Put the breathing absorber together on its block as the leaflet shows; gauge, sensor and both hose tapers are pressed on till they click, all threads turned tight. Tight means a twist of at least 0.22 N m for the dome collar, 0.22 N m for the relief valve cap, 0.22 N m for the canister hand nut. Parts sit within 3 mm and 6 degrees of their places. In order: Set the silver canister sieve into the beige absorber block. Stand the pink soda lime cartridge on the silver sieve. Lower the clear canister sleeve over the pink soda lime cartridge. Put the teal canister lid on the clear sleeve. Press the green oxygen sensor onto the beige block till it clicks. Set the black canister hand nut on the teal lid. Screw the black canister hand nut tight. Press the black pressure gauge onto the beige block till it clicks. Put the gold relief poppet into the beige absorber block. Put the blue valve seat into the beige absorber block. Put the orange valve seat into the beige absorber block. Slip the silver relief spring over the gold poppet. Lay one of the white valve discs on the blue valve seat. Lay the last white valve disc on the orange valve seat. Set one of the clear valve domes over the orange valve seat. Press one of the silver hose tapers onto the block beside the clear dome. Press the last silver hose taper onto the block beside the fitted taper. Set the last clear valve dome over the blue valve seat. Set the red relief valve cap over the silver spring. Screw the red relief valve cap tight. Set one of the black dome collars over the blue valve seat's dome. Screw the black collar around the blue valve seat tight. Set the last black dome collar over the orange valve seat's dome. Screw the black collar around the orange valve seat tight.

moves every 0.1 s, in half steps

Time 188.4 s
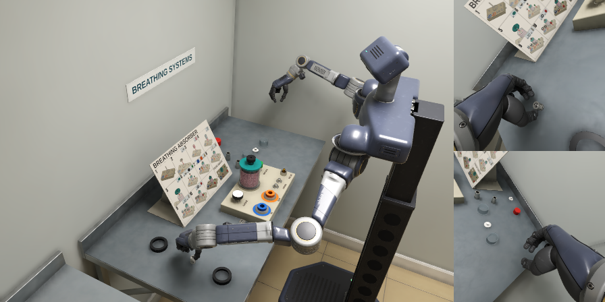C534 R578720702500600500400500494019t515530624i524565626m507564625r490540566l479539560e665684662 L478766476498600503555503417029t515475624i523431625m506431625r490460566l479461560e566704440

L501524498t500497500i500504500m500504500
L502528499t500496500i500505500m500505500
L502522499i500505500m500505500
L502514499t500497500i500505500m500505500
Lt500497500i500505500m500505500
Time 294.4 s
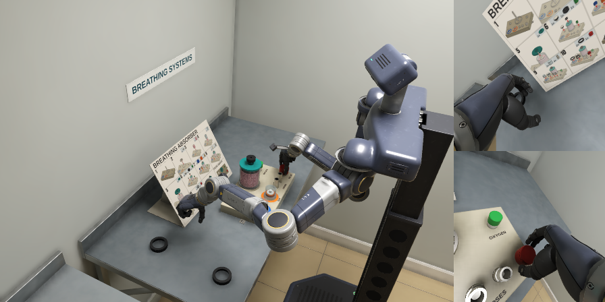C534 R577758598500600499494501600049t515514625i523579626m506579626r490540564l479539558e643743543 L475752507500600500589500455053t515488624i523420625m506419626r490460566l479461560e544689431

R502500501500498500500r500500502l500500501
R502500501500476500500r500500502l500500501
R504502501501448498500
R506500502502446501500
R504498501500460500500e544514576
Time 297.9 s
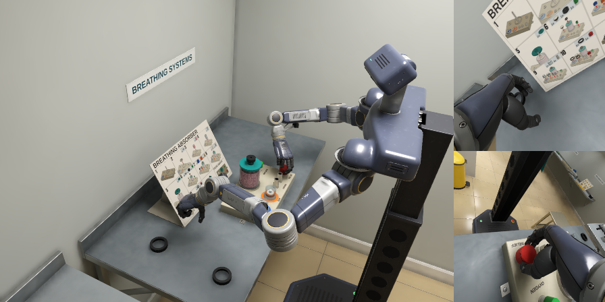C534 R577758598501600500536500407037t514521624i524572625m507573625r490540563l479539557e638704635 L475752507500600500589500455053t515488624i523420625m506419626r490460566l479461560e544690431

R502498499499602502500m499490497r500500497l501501498e601534491
R502498499500602500500t503518496l500500498
R500498500500602500500t503516497i499492499m500491498r500500497l500500498
R500498500500602500500t503514497i499493499m500492498l500500498e591532466
R502498501500604500500t502513498m500493498r500501497l500501498
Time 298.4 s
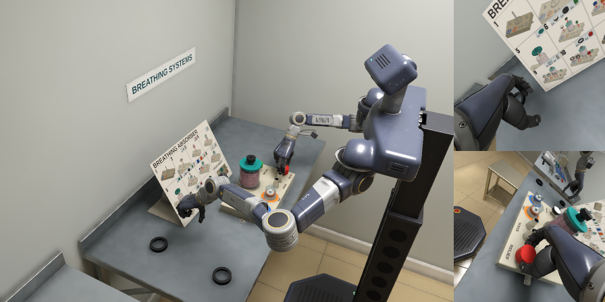C534 R577758598501600500436501423037t516521624i524573625m506573625r490540559l479540553e665713629 L475752507500600500589500455053t515488624i523420625m506419626r490460566l479461560e544690431

R502500499500604500500l500501498
R502500499500602500500t501515497i498491498m500492498r500501498
R502500499500602500500t502517496m500491497r500501498l500501499
R502500499500602500500t502519496i498490498m500490497l500501499
R502498501500602500500i499490498r499501499
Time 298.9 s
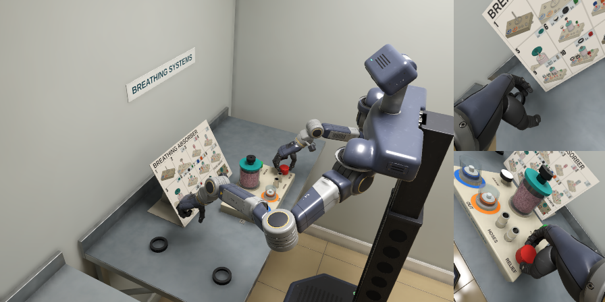C534 R577758598500600500400500508037t515521624i523572625m507573625r490542556l478542551e678726612 L475752507500600500589500455053t515488624i523420625m506419626r490460566l479461560e544690431

R502498501501604498500t503518496r499502499
R501498502501604498500m499490497e437574401
R499498502502602499500
R502498501502584499500
R502498501502564501500t502520495i499492498m500493497e439536393
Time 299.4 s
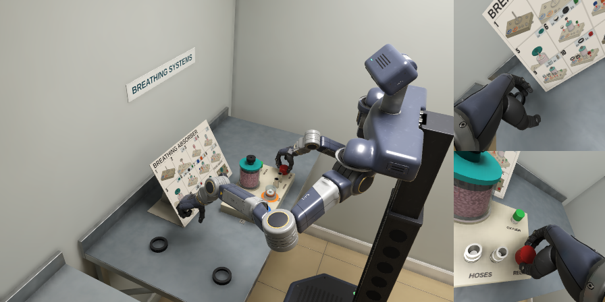C534 R577758598499600500442500581037t515519625i524571625m506571625r490543556l478542551e663744586 L475752507500600500589500455053t515488624i523420625m506419626r490460566l479461560e544689431

R504498501500554500500
R506498502501552498500t503517497i499494499m500494498e438510333
R506500500501558496500t501507499i500498500m500498500
R504498499501564498500t501500500i500501500m500501500
R502498499501544498500t500498500i500502500m500502500e440472404
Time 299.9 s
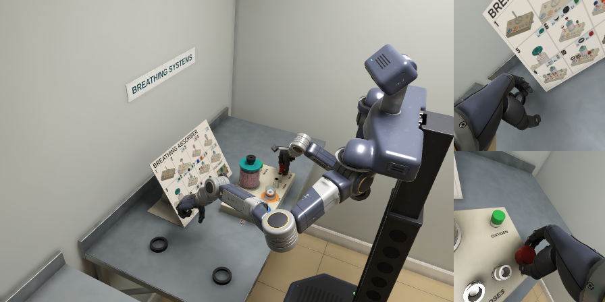C534 R577758598499600500492500600040t515518625i524572626m506573626r490543556l478542551e646744547 L475752507500600500589500455053t515488624i523420625m506419626r490460566l479461560e544689431

R504500499501516498500t500497500i500503500m500503500
Rt500496500i500504500m500503500
Ri500506500m500505500r500499502l500499501
R502500501r500498506l501498505
R500500500500496500500t500500499m500502500r500498504l500498504
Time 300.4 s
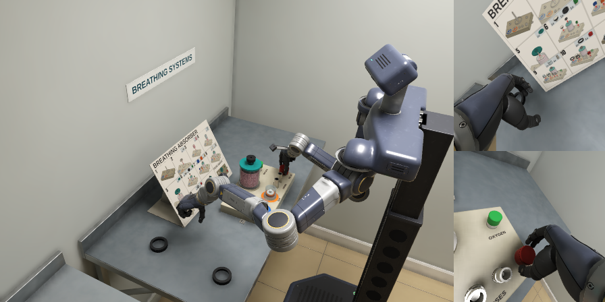C534 R577758598500600500494500600050t515514625i524578625m506579625r490541559l478540554e643743542 L475752507500600500589500455053t515488624i523420625m506419626r490460566l479461560e544690431

R502500499500474500500t500501500r501497504l501498504
R504502499500448500500r500499505l501498503
R506500502500446500500l501499503
R504498501500458500500e541510566
R502498501498466499500r500500502e523500508
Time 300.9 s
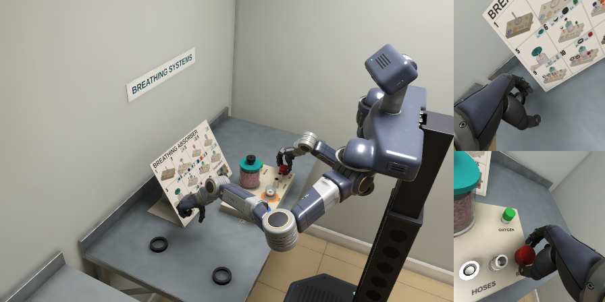C534 R577758598500600500457500590049t515515625i524579625m506579625r490540565l479538558e654747558 L476752507500600500589500455053t515488624i523420625m506419626r490460566l479461560e544689431

R501498498498468501500r500500501l500501501
R502500499499468502500
R504500499502468501500
R504500501502452501500l500500501
R503500503500426500500
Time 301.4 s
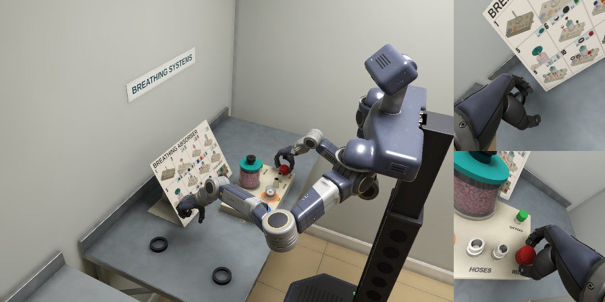C534 R577758598500600499425500566049t515515625i524579625m506579625r490540566l478539559e657744549 L475752507500600500589500455053t515488624i523420625m506419626r490460566l479461560e544689431

R504500501500408500500
R504498501502400501500
R502498501502398501500
R502500501500398500500
R504500501498396499500
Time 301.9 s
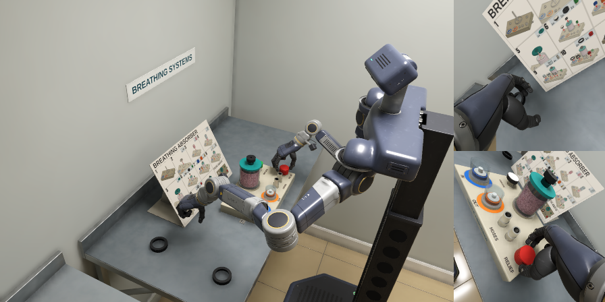C534 R577758598500600501402500480049t515515625i524579625m506579625r490540566l478539560e654747565 L475752507500600500589500455053t515488624i523420625m506419626r490460566l479461560e544689431

R504500499498396499500e490492634
R504500499498398499500
R506502500500398500500
R504502499500398500500e473456621
R502500499498398499500e474436634
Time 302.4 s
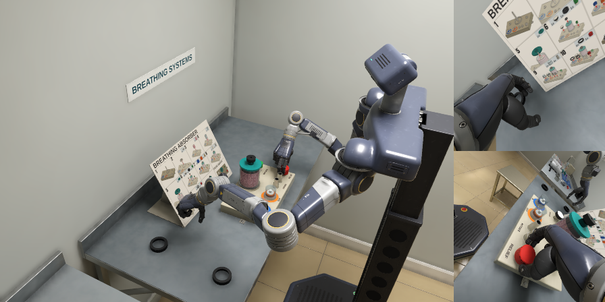C534 R577758598500600501461500408048t515515625i524579625m506578625r490540566l478539560e649741598 L475752507500600500589500455053t515488624i523420625m506419626r490460566l479461560e544690431

R502500499498398499500e470414639
R505502497500398500500e459396628
R504500499500400500500e441382609
R502498499500400500500e424376586
R502498501498406499500t500505500i500495500m500495500e419384556
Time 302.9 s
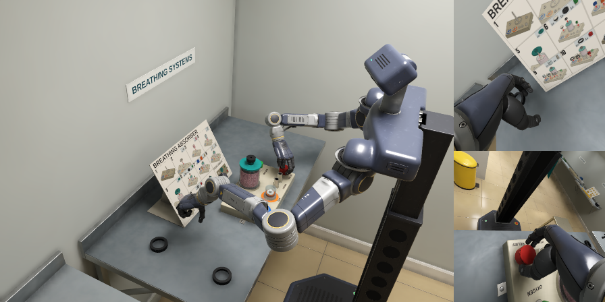C534 R577758598500600501553500415048t515515625i524579625m506579625r490540566l478539560e636712630 L475752507500600500589500455053t515488624i523420625m506419626r490460566l479461560e544690431

R502498501498418499500e425406528
R502498501499442502500t500505500i500495500m500495500e448442509
R504500501499474502500t500501500i500495500m500495500
R504500501500510500500t500499500i500495500m500499500
R504500501500544500500t500505499i500498499m500498499
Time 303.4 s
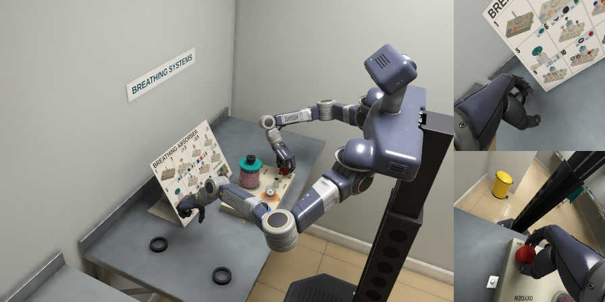C534 R577758598500600500576500435040t515518625i524572626m506573626r490540566l478539560e626700634 L475752507500600500589500455053t515488624i523420625m506419626r490460566l479461560e544689431

R502500501500572500500t501513498i499496499m500495498r500501498l501501498e558522509
R502500501500590500500t502520495i499494498m500492497r500500497
R502498499500600500500t502519496i499492499m500491498l501501497e593534501
R502498499499602502500t502519496i499491498m500490497r500500497
R502498499499602502500r500500497l500500498e600536482
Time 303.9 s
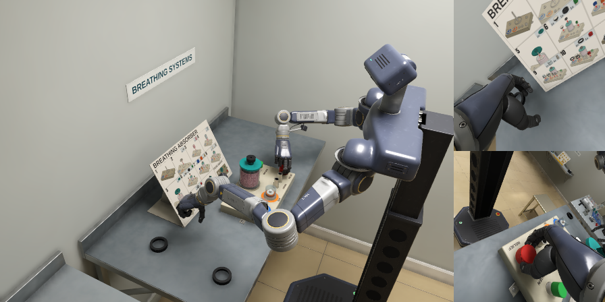C534 R577758598500600500494500400036t515521624i524572625m506573625r490540562l479540556e648708634 L475752507500600500589500455053t515488624i523420625m506419626r490460566l479461560e544690431

R502498499500602500500r500500497l500500498
R501498498500602500500r500500497l500500498
R500498500500600500500e585530460
R502498501498600499500r500501497l500501498
R502498499500602500500
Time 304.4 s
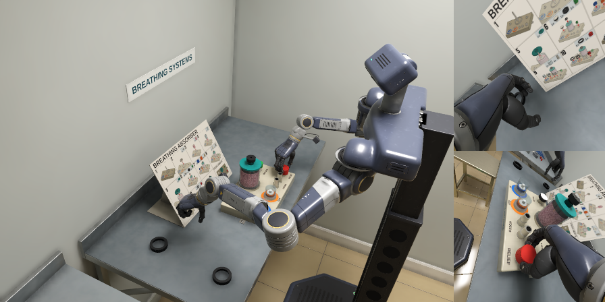C534 R577759598500600500415500447036t515521624i524572625m506573625r490541558l478541553e672717624 L475752507500600500589500455053t515488624i523420625m506419626r490460566l479461560e544689431

R502500499500602500500
R502500499500602500500t503518496r500501498l500501498
R500498500500602500500
R500498500501602498500
R500498500501602498500r499502499
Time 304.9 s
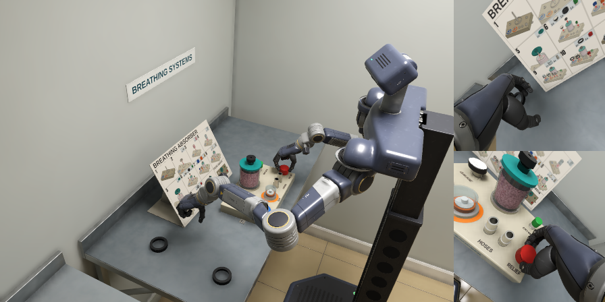C534 R577759598500600499408500539036t515521624i524572625m506573625r490542556l478542551e675734603 L476752507500600500589500455053t515488624i523420625m506419626r490460566l479461560e544689431

R499498502500602500500e428568397
R501496502500594500500
R502496501502578499500
R502498501502564499500
R504500501501560498500t502515497i499496499m500494498e432512334
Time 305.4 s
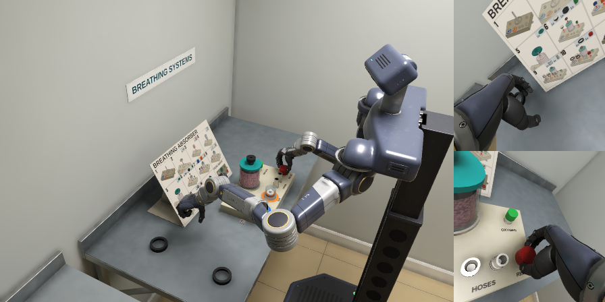C534 R577759598499600500459500591037t514519625i524570625m506571625r489543556l478542551e658747574 L475752507500600500589500455053t515488624i523420625m506419626r490460566l479461560e544690431

R506500500501566498500t502505500i500499500m500499500
R504498499501562498500t501500500i500502500m500501500e420472347
R502498499501538498500t500498500i500503500m500503500
Rt501497500i500504500m500503500
Rt501496500i500504500m500504500
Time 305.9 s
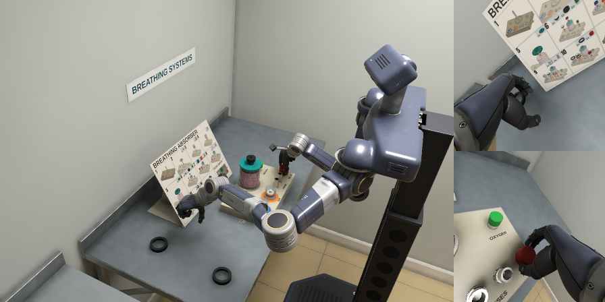C534 R577758598499600500494500600043t515516625i524574625m506575625r489543556l478542551e643743544 L475752507500600500589500455053t515488624i523420625m506419626r490460566l479461560e544690431

Ri500505501m500504500r500499502l500500503
Rt500499500r500498506l501498505
Ri500502500r500498504l501498506
R502500499r500498506l501499503
R502500499r500499505l500500502
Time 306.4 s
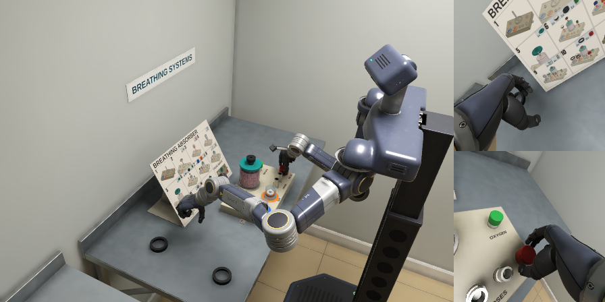C534 R577758598500600500494500600049t515514625i524578625m506579625r490540562l478540557e644743545 L475752507500600500589500455053t515488624i523420625m506419626r490460566l479461560e544690431

Rl500500502
hold
Ri499501500r500500501
Rl501499501
R504500501500482500500
R504502499500452500500
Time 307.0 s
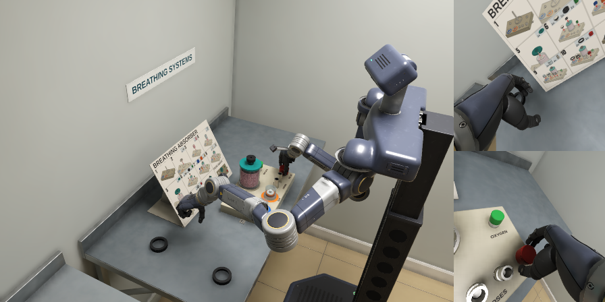C534 R577759598500600500492500600049t515514625i523579625m506579625r490540566l478540559e645744546 L475752507500600500589500455053t515488624i523420625m506419626r490460566l479461560e544690431

R506502502500444500500e566522618
R501496502500452500500e554512650
R501496502500460500500e540494657
R504500499500464500500
R506502500498466499500
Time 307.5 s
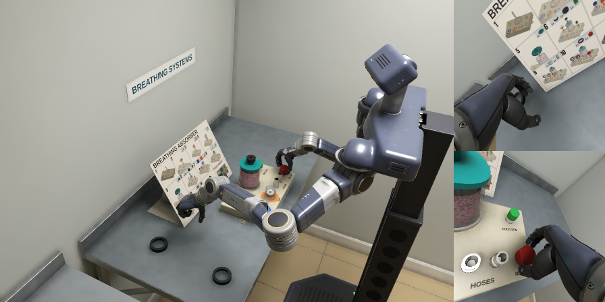C534 R577758598500600501448499585049t515514625i523579625m506579625r490540566l479539559e660745583 L475752507500600500589500455053t515488624i523420625m506419626r490460566l479461560e544690431

R504500499498462499500
R502500499500440500500
R502500499500414500500
R504500501498402499500
R504500501498398501500
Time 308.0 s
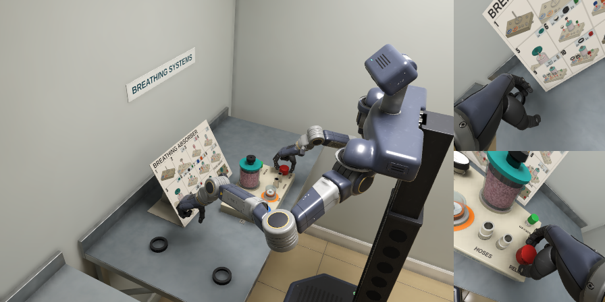C534 R577759598501600501407501537049t515514625i523579625m506579625r490540566l479539559e674732606 L475752507500600500589500455053t515488624i523420625m506419626r490460566l479461560e544690431

R504500501498398501500e532410593
R502498501499400502500
R499496502499400502500e479418579
R499496504498398501500
R498498501497398503500
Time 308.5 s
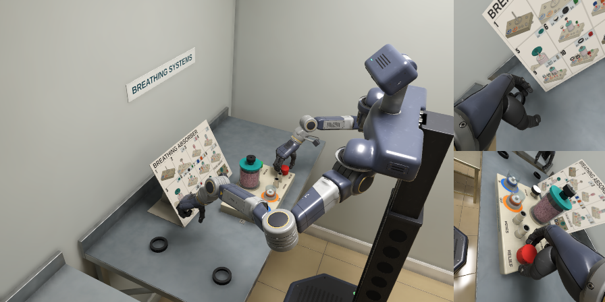C534 R578759598502600501411502454049t515514625i523579625m506579625r490540566l479539559e673710629 L475752507500600500589500455053t515488624i523420625m506419626r490460566l479461560e544690431

R498498499497398503500
R501498498499398502500
R501498498500398500500
R501498498500398500500e394472520
R501500496500398500500
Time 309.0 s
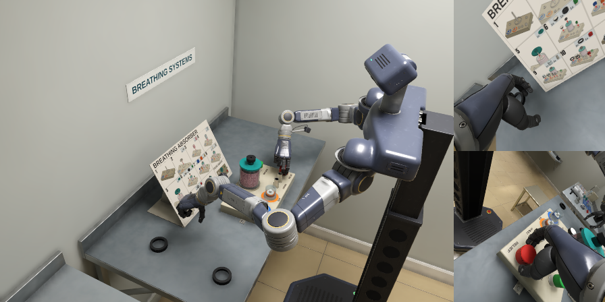C534 R577759598500600500496500400049t515514625i523579625m506578625r490540566l479539559e650703636 L475752507500600500589500455053t515488624i523420625m506419626r490460566l479461560e544690431

R502500499500398500500m500501500e394470502
R502500499500400500500t500504500i500497500m500497500
R502498501500410500500t500505500i500495500m500495500e414472488
R502500499500424500500t500506500m500495500
R502500501500454500500t500506499i500495500m500495500
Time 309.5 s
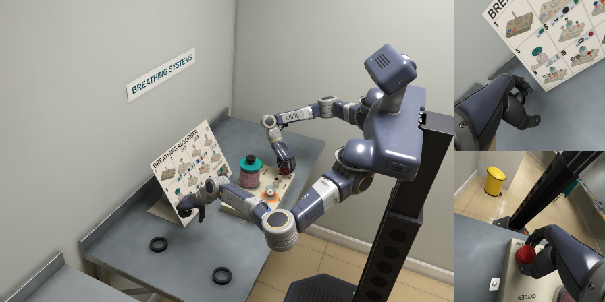C534 R577759598500600500574500432042t516518625i523575625m506574625r490540566l479539559e626696635 L475752507500600500589500455053t515488624i523420625m506419626r490460566l479461560e544689431

Rt499500499i500495500m500495500
Rm500499500
R502498499500504500500t500511498i500496499m500495498
R502500501500528500500t502526494i499491498m500490496r500500497l500500498e519502507
R502500501500558500500t503537489i499485496m499485494l501500497
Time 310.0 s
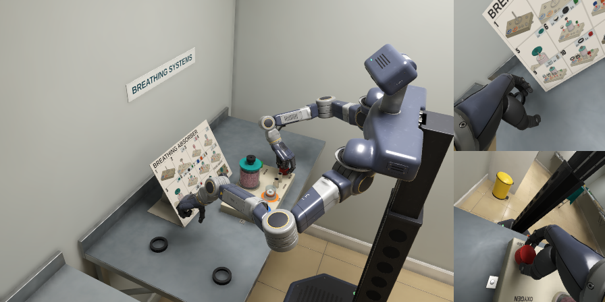C534 R577759598501600500573500431037t515519624i524572625m506572625r490540565l479539559e626696635 L475752507500600500589500455053t515488624i523420625m506419626r490460566l479461560e544690431

R502498499502584501500t503535489r500500497
R504498499499600502500i498484496m500483494r500500497l501501497e593532508
R504498499499606502500t504534489
R502498499500606500500r500500497l500500498e605528494
R502500499500606500500m499483494r500501497l500500498
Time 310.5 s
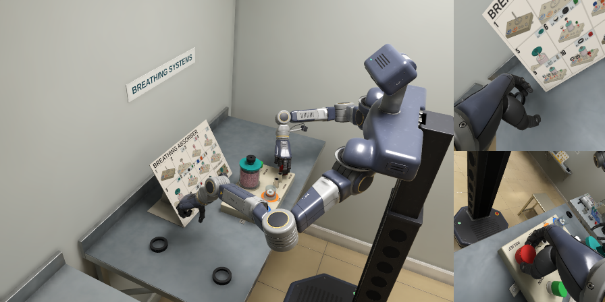C534 R577759598500600500501500400036t514521624i524571625m507572625r490540561l479540555e651704636 L475752507500600500589500455053t515488624i523420625m506419626r490460566l479461560e544689431

R502500499500606500500e603522479
R502498499500606500500r500501497l500501498
R502500499500604500500
R504500499500600500500
R505498497502596501500t505534488r500501499l500501499
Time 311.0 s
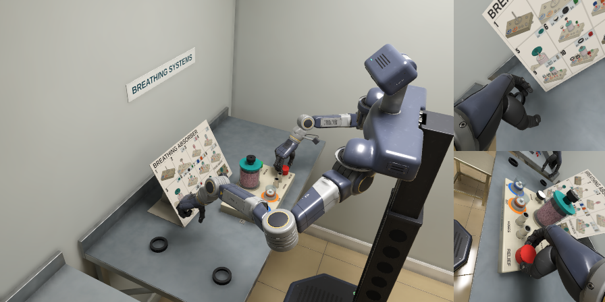C534 R577759598501600500417501444035t515521624i524572625m506572625r490541557l478541552e674710628 L475752507500600500589500455053t515488624i523420625m506419626r490460566l479461560e544690431

R503498497502590501500
R503498497500582500500
R501496498500558500500t506533489r500502499
R501496498502526501500
hold
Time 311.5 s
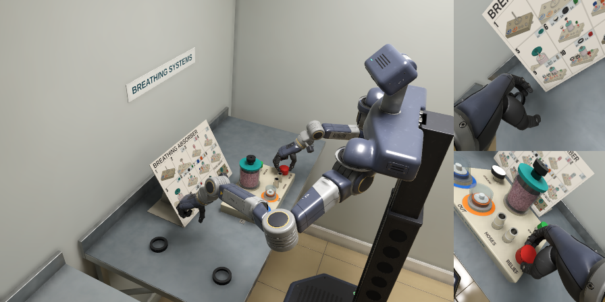C534 R577759598500600499400500509035t513521624i524571625m506572625r490543556l478542551e678722616 L475752507500600500589500455053t515488624i523420625m506419626r490460566l479461560e544690431

Rt508534488i497483495
hold
R502498499500518500500
R502498499500544500500
R502498499500562500500
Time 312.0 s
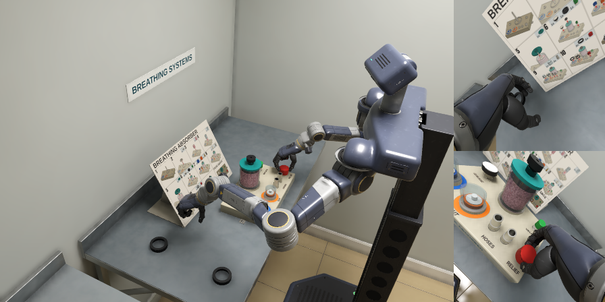C534 R577759598500600500403500523036t513521624i523572625m506572625r490543556l478542551e677727613 L475752507500600500589500455053t515488624i523420625m506419626r490460566l479461560e544689431

R502498501500566500500t509534488
R502498501501550498500
R504498501502526499500t513534488
hold
Rt517534488m499481493
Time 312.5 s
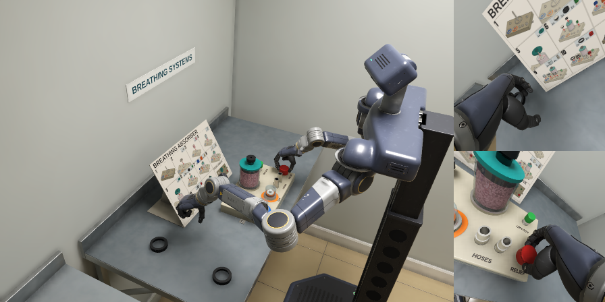C534 R577759598500600500416500555036t509521624i524571625m507573625r490543556l478542551e671735604 L475752507500600500589500455053t515488624i523420625m506419626r490460566l479461560e544690431

hold
R504498501500522500500
R501498502500552500500
R502498501500554500500t516535488
R505498503500530500500
